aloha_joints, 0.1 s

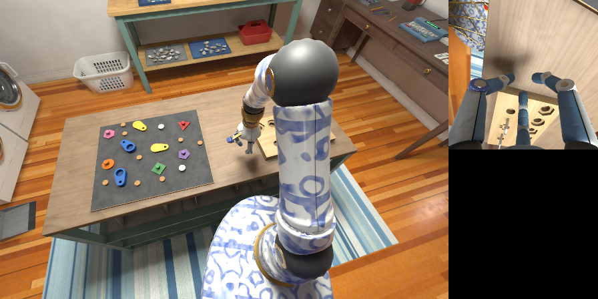R joints -24 31 -9 116 9 34 -3, 434 118 99, 0 0 -100, 98 21 0, 35, tips 0 -25 147, 22 13 147, -22 13 147. Torso joints 542. Base. Camera -20 160 774, 53 6 -85, 12 -99 0
[-0.421, 0.547, -0.155, 2.027, 0.149, 0.594, -0.048, 0.24, 0.000, -0.025, 0.147, 0.022, 0.013, 0.147, -0.022, 0.013, 0.147, 0.542, 0.000, 0.000, 0.000]

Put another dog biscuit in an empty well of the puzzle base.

[-0.528, 0.551, -0.127, 2.047, 0.148, 0.565, 0.038, 0.24, 0.000, -0.025, 0.147, 0.022, 0.013, 0.147, -0.022, 0.013, 0.147, 0.542, 0.000, 0.000, 0.000]
